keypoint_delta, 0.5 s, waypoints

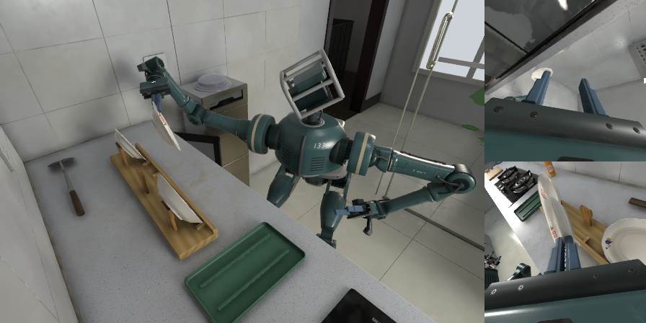R -330 423 943, 16 51 -85, -99 13 -11, 4. L 363 777 746, -87 -36 -33, 48 -75 -45, 50. Base. Camera 1057, -2 58 81, 100 3 0

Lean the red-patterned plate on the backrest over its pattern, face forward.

R502499501494499499503497500 L500499500500501501500501500 B502432559
